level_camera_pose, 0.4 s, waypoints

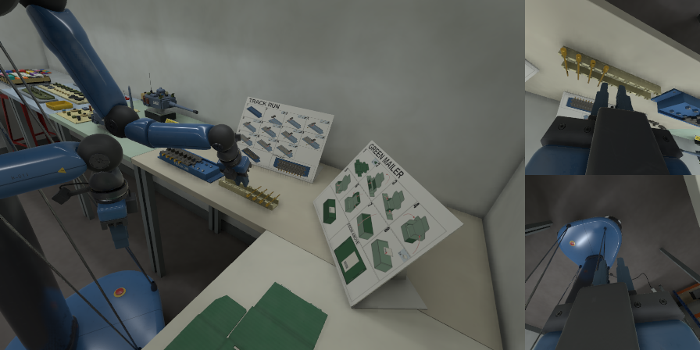R -293 459 453, 0 100 0, 44 0 -90, 18. L -28 466 769, 28 87 41, -91 11 39, 18. Base. Camera 547, 5 49 87, 100 -9 0
R427615363500600500544500410018 L493617442528587541409511539018 B500500500

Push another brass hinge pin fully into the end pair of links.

L497623439529585544417500556018
